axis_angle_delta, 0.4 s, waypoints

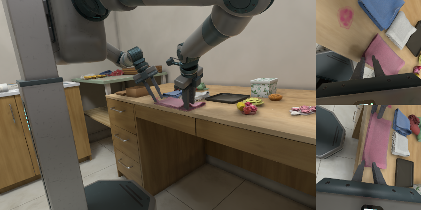R 400 -270 762, 36 38 -85, 92 0 39, 28. L 407 -41 763, 26 -30 -92, 65 -65 40, 28. Base. Camera -209 -832 962, 59 77 -23, 78 -62 -9

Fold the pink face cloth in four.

right position: -1.2 -0.5 2.7; rotation: -0.09 0.98 -0.16 17.8
left position: -1.2 1.9 2.8
